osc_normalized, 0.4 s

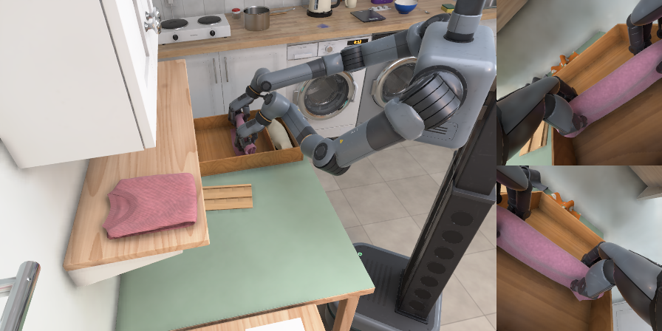R 749 -84 880, 2 6 -100, 81 59 5, 7, tips 18 34 123, 25 59 125, 6 57 124, -14 43 56. L 650 49 880, 6 0 -100, -80 -60 -5, 10, tips 17 -33 123, 25 -60 124, 6 -58 124, -14 -43 57. Base. Camera 128 1015 1699, 36 -68 -64, -90 -44 -5

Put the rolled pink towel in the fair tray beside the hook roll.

[-0.043, -0.030, -0.026, -0.007, 0.017, -0.002, 1.00, 0.000, 0.000, 0.000, 0.000, 0.000, 0.000, 0.000, 0.000, 0.000, 0.000, 0.000, 0.000, -0.045, -0.033, -0.030, -0.016, 0.011, 0.000, 1.00, 0.000, 0.000, 0.000, 0.000, 0.000, 0.000, 0.000, 0.000, 0.000, 0.000, 0.000, 0.000, 0.000, 0.000, 0.000]
